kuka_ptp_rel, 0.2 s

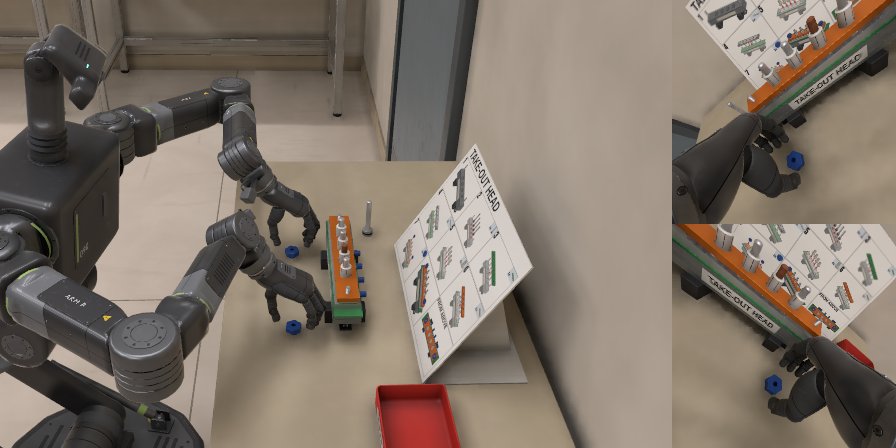R joints 97 28 -89 114 -127 81 -103, 493 -24 862, 0 0 -100, 98 20 0, 49, tips 14 15 124, 21 79 126, 4 79 126, -12 77 122, -28 80 109. L joints 94 59 -86 134 52 -90 87, 445 213 864, 0 0 -100, -98 -21 0, 49, tips 15 -15 125, 21 -80 126, 4 -78 126, -13 -77 122, -28 -79 110. Torso joints 191. Base. Camera 689 -1034 1773, -10 82 -56, 99 14 3

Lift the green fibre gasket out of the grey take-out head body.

R: PTP_REL {A1 4.20, A2 -0.35, A3 3.36, A4 -1.16, A5 5.90, A6 2.52, A7 -2.40}
R: GRIP(64.8)
R: SET_thumb({thumb_x 1.0, thumb_y -2.1, thumb_z 0.0})
R: SET_index({index_x 0.0, index_y 1.3, index_z 0.1})
R: SET_middle({middle_x 0.0, middle_y 1.5, middle_z 0.1})
R: SET_ring({ring_x 0.0, ring_y 5.9, ring_z -0.6})
R: SET_little({little_x 0.9, little_y 1.1, little_z 0.2})
L: PTP_REL {A1 5.44, A2 -0.54, A3 3.34, A4 -1.00, A5 7.48, A6 -3.19, A7 -2.24}
L: GRIP(64.0)
L: SET_thumb({thumb_x 0.0, thumb_y 2.0, thumb_z 0.1})
L: SET_middle({middle_x 0.0, middle_y -1.5, middle_z 0.1})
L: SET_ring({ring_x 0.0, ring_y -7.9, ring_z 0.1})
L: SET_little({little_x 1.9, little_y 0.2, little_z 0.2})
